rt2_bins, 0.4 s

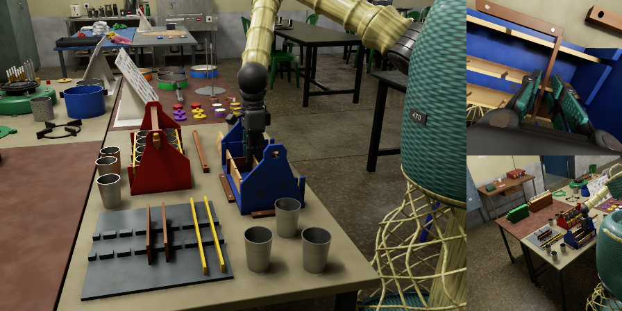R 549 -245 867, -1 0 -100, 0 -100 0, 22. Base. Camera 808 785 1337, -17 -90 -41, -98 20 -1

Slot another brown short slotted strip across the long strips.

0 134 134 180 129 128 134 205 128 128 128
